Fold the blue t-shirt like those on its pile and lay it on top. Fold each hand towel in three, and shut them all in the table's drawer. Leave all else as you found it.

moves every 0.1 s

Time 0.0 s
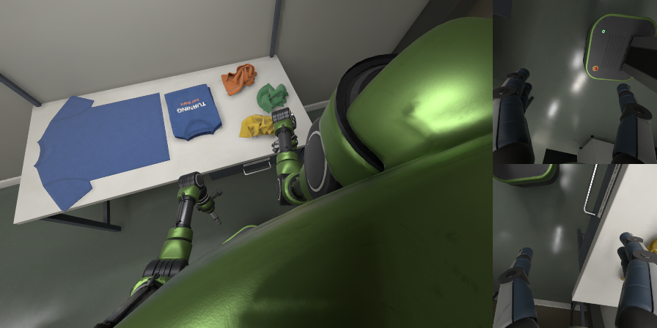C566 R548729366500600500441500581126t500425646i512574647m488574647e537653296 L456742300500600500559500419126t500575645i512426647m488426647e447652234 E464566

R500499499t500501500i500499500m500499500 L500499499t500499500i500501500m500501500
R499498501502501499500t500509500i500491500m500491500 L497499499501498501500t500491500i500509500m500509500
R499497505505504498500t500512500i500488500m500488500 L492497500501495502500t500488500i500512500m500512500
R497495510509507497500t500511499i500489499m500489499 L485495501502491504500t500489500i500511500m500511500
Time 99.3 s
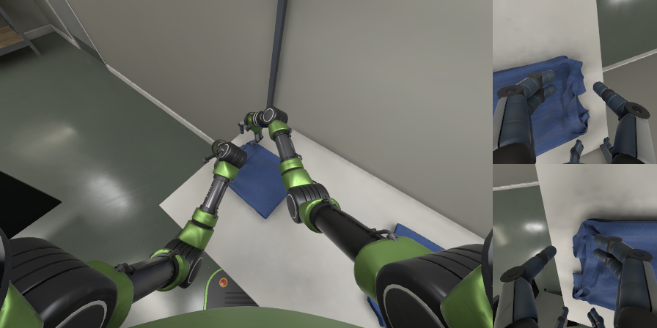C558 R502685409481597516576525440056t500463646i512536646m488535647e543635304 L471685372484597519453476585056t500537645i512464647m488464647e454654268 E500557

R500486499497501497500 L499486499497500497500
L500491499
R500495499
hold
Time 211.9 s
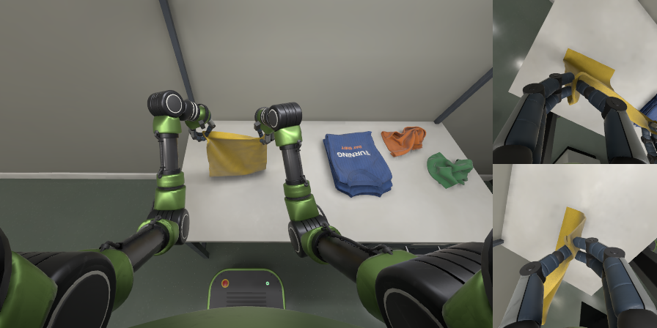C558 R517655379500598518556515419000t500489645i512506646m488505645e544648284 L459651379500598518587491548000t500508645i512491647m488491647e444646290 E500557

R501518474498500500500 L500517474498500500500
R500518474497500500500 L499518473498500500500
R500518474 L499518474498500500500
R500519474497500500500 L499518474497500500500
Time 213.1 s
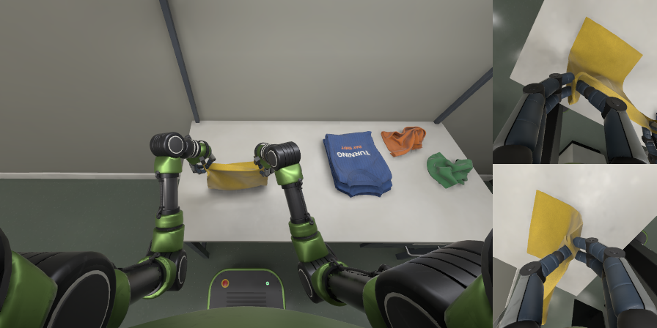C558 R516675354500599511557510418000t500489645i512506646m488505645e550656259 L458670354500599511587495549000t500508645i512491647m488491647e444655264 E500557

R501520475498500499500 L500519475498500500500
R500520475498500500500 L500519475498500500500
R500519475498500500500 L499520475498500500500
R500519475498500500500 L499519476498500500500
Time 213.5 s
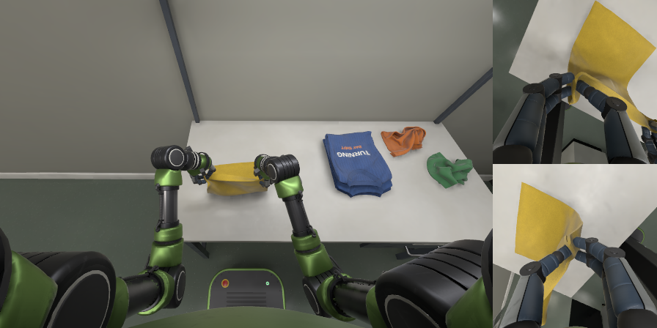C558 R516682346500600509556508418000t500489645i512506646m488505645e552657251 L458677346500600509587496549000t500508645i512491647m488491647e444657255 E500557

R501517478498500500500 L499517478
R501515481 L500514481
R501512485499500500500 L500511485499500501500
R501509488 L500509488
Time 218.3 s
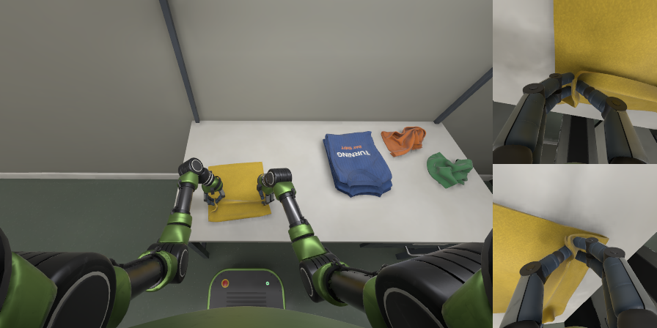C558 R521726344500597476553480418000t500489645i512506646m488505646e551656259 L462725343500597476599504514000t500508645i512491647m488491647e444654268 E500557

R499507507498501500500 L499509508498501500500
R500505504 L499507506499501500500t500471482
R500503502
hold
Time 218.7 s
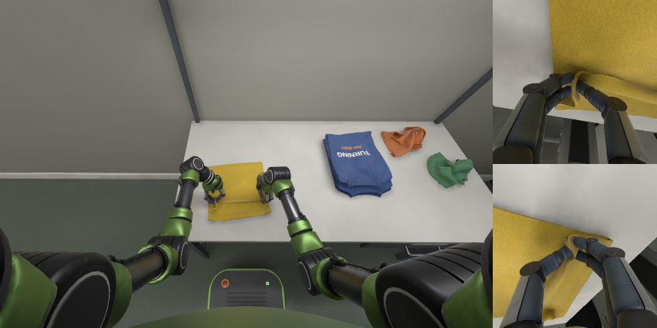C558 R521728346499597474552479418000t500489645i512506646m488505646e550655262 L462728345499597474599504513000t500508645i512491647m488491647e444653273 E500557

hold
hold
R501499501 L500500502
R501500502 L499500504
R500500503 L499500506
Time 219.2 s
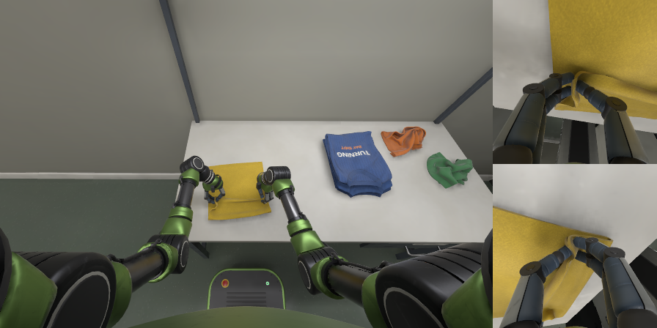C558 R521728347499597475552479418000t500489645i512506646m488505646e550655263 L462728346499597474599504513000t500508645i512491647m488491647e444653274 E500557

R500500503 L499500507
R500499503 L499499507
R500499503 L499499507
hold
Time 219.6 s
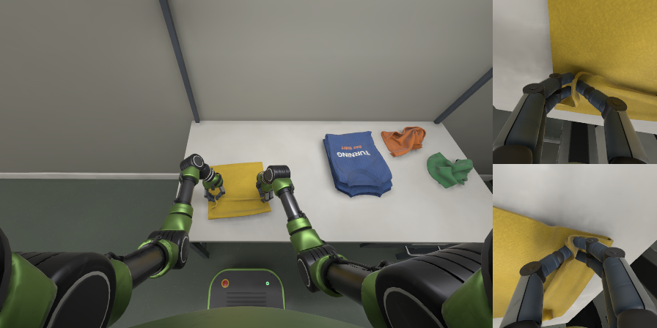C558 R521728348499597475552479418000t500489645i512506646m488505646e550655264 L462728348499597474599504512000t500508645i512491647m488491647e444652276 E500557

hold
hold
hold
R501499500501500499500t500527484i500479489m500481490 L499499500502499500500t500472483m500523488
R501498500503500499500t500517490i500489493m500491494 L499498500503498500500t500483490i500513493m500513493
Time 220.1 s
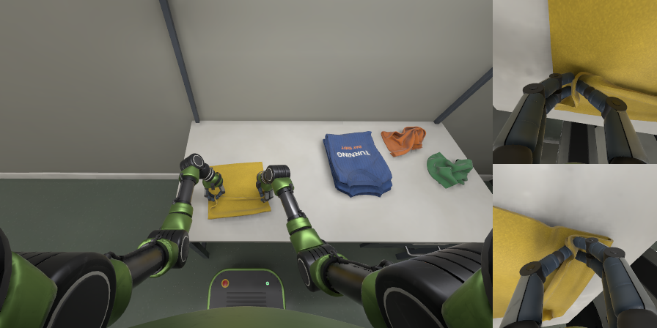C558 R521728348500597475552479417000t500489645i512506646m488505646e550655265 L462728349500597475599504513000t500508645i512491647m488491647e444652277 E500557

R501498500505500500500t500496498i500509499m500510499 L499498500505498500500t500506498i500494498m500494498
R500497499506500500500t500481501i500523501m500524501 L500498500505497501500t500522500i500480499m500480499
R500497500506500500500t500478502i500525501m500526502 L500498499506497501500t500525501i500477500m500478500
R500497499506500500500t500482502 L501498500506497501500t500520501i500483501
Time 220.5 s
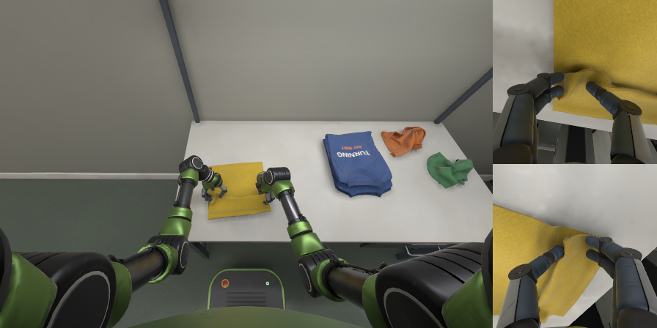C558 R521727348500598481552484416039t500471646i512527647m488527646e550656262 L462727349500598481599503516039t500529645i512473646m488472646e444653273 E500557

R500498500506500500500t500493500i500508500m500507500 L500498500506498500500t500508500i500493500m500493500
R500498500506500500500i500502500 L500498500506498500500t500501500
R500498500505500500500 L500497500506497500500
R500498500505500500500 L500498499505497500500t500498500i500502500m500502500
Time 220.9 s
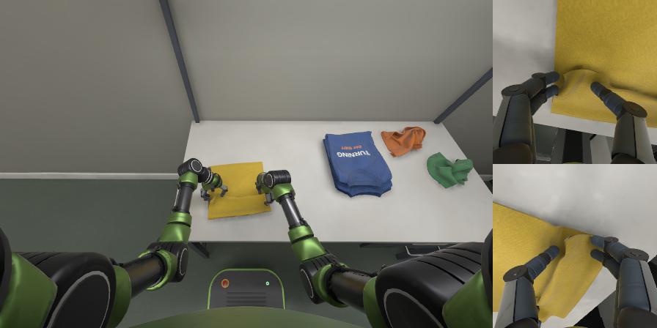C558 R521727349500599487552489415047t500468645i512531646m488531646e551656258 L462727350500599488598502519047t500533645i512469646m488469646e444654269 E500557

R500498500506500500500 L500498499505497501500t500499500i500500501m500501500
R500498500506500500500 L500498500506498501500i500499500
R500498499506500500500 L500498499506498501500i500499500
R500498500506500500500 L500498500506498500500
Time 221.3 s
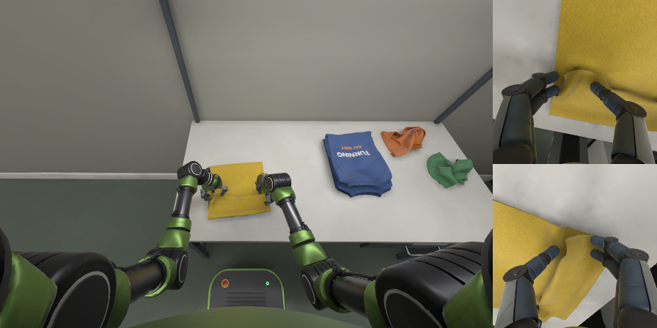C558 R521727349500600494552495415047t500468645i512531646m488531646e552657255 L462726350499600494597502522046t500532645i512469647m488469646e444655265 E500557

R500498500506500500500 L500498500506497500500
R500498500505500500500 L500499500505497500500
L500499500504498500500
R500499499502500500500
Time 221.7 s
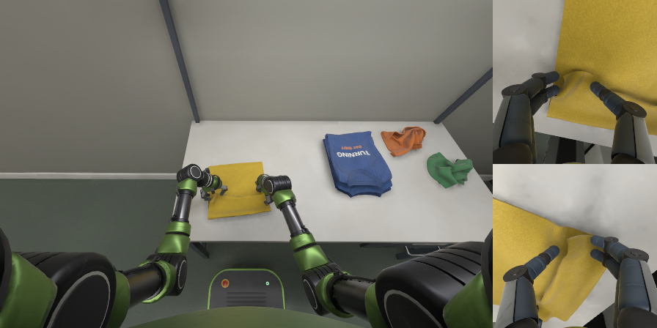C558 R521726350500600499552499415047t500468645i512531646m488531646e552657253 L462726351500600500597500525046t500532645i512469647m488469646e444656261 E500557

L500499499
hold
hold
R500495500t500503500i500497500m500497500 L500495500500498500500t500497500i500503500m500503500
R500490501500501500500t500506499i500495500m500496500 L500491501500496500500t500494499i500505499m500504500
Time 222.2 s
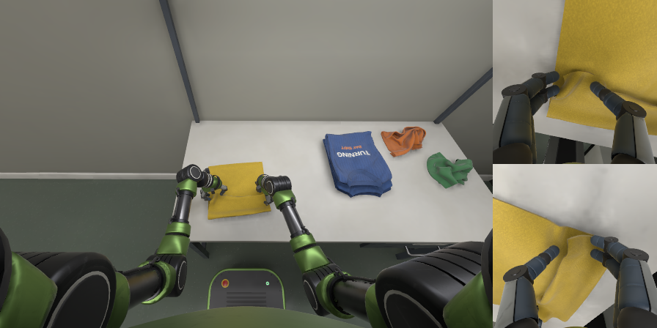C558 R521726350500600500552500415046t500468645i512531646m488531646e552657252 L462726351500600500597500526045t500531645i512469647m488470646e444656261 E500557

R500484503500502500500t500503500i500497500m500498500 L500484503500492500500t500498500i500503500m500502500
R500480505500502500500t500507498i500495499m500495499 L500480504500489500500t500494499i500505499m500505499
R499478512500502500500t500499500i500500501m500500501 L499478510500487500500t500501501i500500501m500500501
R498479519500502500500t500498501i500501501m500500501 L498480516500485500500m500499501
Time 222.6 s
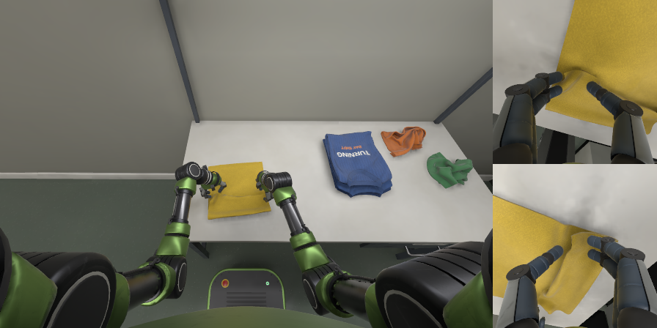C558 R520720352500600500550500414035t500474644i512526646m488527646e552657253 L461720352500600500593500536035t500526645i512474646m488474646e444656260 E500557

R497484525i500502500 L497484522500483500500
R497490528 L496489524500482500500i500499500m500499500
R497494531 L496493526500481500500
R497495534 L495495528501480500500
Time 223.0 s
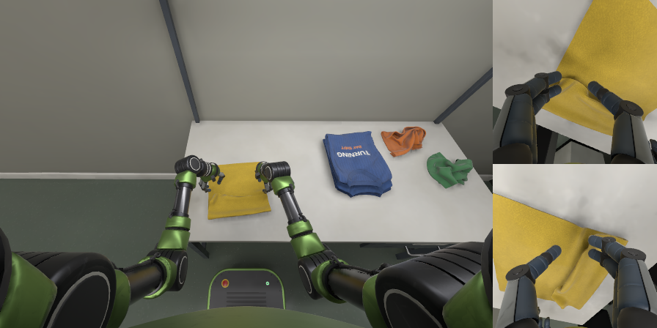C558 R520716360500600500549500413040t500471646i512528646m488528647e550656262 L460716359500600499585500552039t500529646i512472647m488472647e444655265 E500557

R497495535 L495496529501480500500
R496496536 L495496530501480501500
R496496537 L495496531501481501500
R496496536 L495496530501481500500
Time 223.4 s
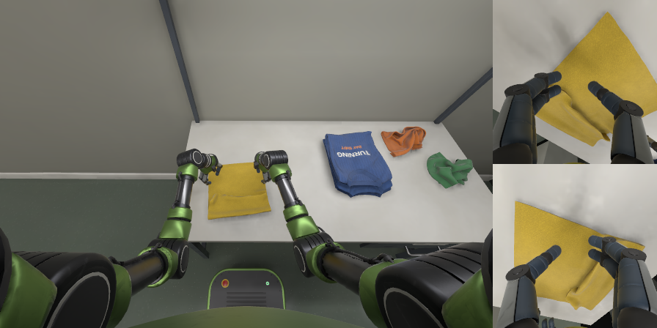C558 R518715373500600500549500413040t500471646i512528646m488528647e547652274 L458715371500600500569501572040t500529646i512472647m488472647e445653272 E500557

R497496533 L496496528501483500500
R497497527 L497497523500485500500
R498497521 L497497518500489500500
R499497515 L498498512501492500500
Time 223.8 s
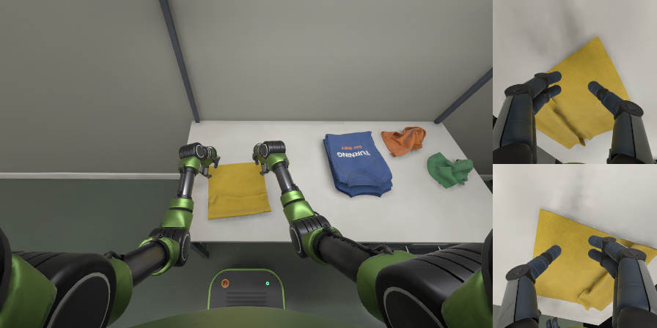C558 R517714383500600500549500413040t500471646i512528646m488528647e545648284 L457714379500600499554500584040t500529646i512472647m488472647e445651278 E500557

R500498509 L499498506501495500500
hold
R500499500
hold
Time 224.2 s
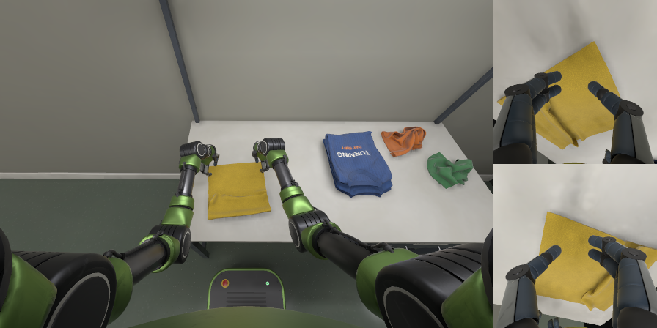C558 R517714386500600500549500413040t500471646i512528646m488528647e545647287 L457714381500600500551500586040t500529646i512472647m488472647e445651279 E500557

hold
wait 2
R500500498 L500499498 B501500500
R500500496 L500499496 B503500500
R500499494 L500500494 B505500500
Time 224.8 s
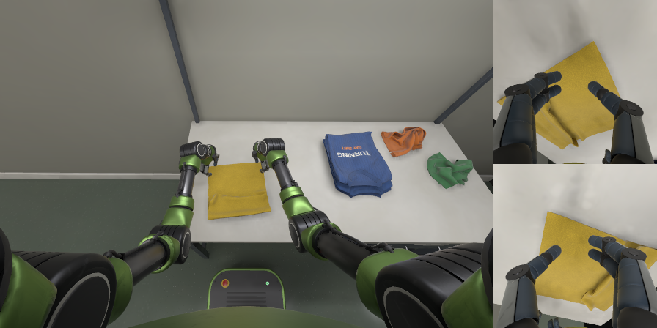C558 R517714386500600500549500413040t500471646i512528646m488528647e545647287 L457714381500600500551500586040t500529646i512472647m488472647e445651279 E500557

R500499492 L500500492 B506500500
R500500489 L500500490 B508500500
R500499487 L500499487 B510500500
R500499485 L500499485 B512500500
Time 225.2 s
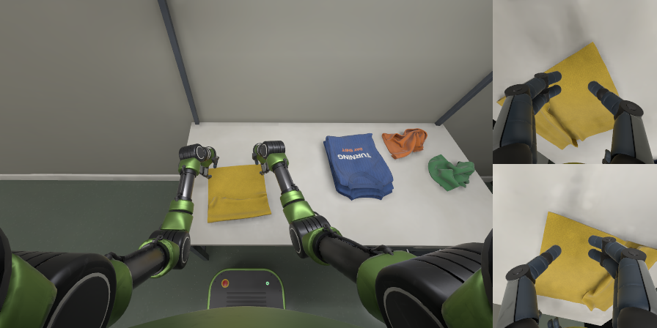C558 R517714382500600500549500413040t500471646i512528646m488528647e545648283 L457714378500600500551500586040t500529646i512472647m488472647e445652276 E500557

R500499484 L500500484 B513500500
R500500482 L500500482 B514500500
R500500481 L500499481 B515500500
R500499480 L500499479 B515500500
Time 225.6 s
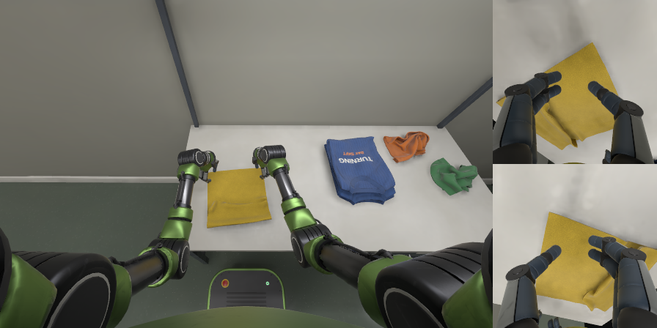C558 R517714376500600500549500413040t500471646i512528646m488528647e546651277 L457714372500600500551500586040t500529646i512472647m488472647e445654270 E500557

R500499479 L500499479 B516500500
R500499478 L500500478 B516500500
R500500478 L500500478 B517500499
R500500479 L500500479 B516500499
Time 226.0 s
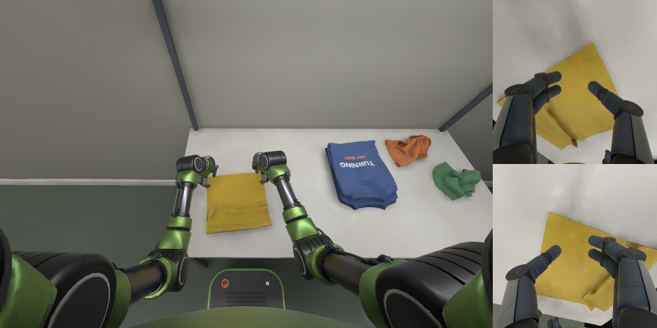C558 R517714370500600500549500413040t500471646i512528646m488528647e547653271 L457714365500600501551500586040t500529646i512472647m488472647e445655263 E500557

R500499479 L500499479 B516500500
R500499479 L500499480 B515500500
R500499480 L500499480 B515500500
R500500482 L500499482 B514500500
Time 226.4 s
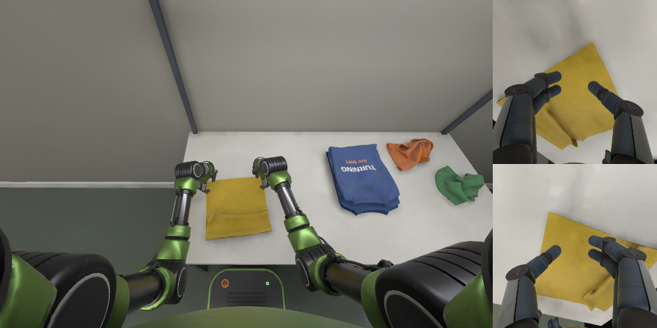C558 R517714363500600500549500413040t500471646i512528646m488528647e549655264 L456714358500600500551500586040t500529646i512472647m488472647e444657256 E500557

R500500484 L500499483 B512500500
R500500485 L500500485 B510500500
R500499487 L500500486 B509500500
R500499488 L500499489 B508500500
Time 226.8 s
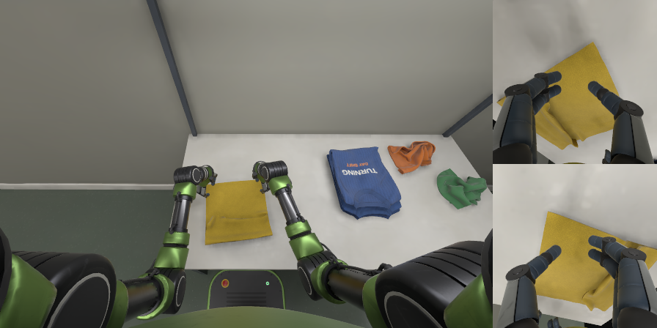C558 R516714358500600500549500413040t500471646i512528646m488528647e550656260 L456714353500600500551500586040t500529646i512472647m488472647e444657252 E500557

R500499492 L500499491 B506500500
R501500494 L500499494 B504500500
hold
hold
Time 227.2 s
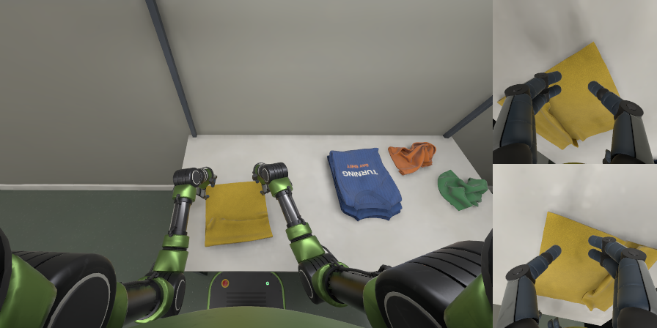C558 R517714357500600500549500413040t500471646i512528646m488528647e550656258 L456714352500600500551500586040t500529646i512472647m488472647e444657250 E500557

R500499498
hold
hold
hold
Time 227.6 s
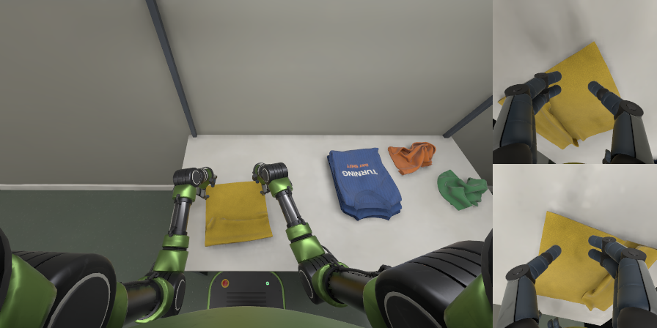C558 R517714357500600500549500413040t500471646i512528646m488528647e550656259 L456714352500600500551500586040t500529646i512472647m488472647e444657250 E500557

hold
hold
R500500500500496500500t500499500m500501500 L500500500500503500500t500501500i500499500m500499500
R499502502500492500500 L500502501500507500500
